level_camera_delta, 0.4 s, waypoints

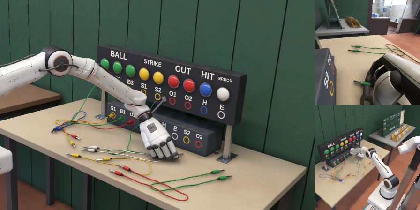R 122 759 1662, 49 86 13, 25 1 -97, 0, tips 25 50 153, 29 78 156, 9 62 98, -14 57 88, -30 57 79. Base. Camera 755, 2 30 95, 100 -7 0

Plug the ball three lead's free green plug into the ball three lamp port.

R500491500500500500500t501514494i500486492m500500494r500501494l500501496 B500500500
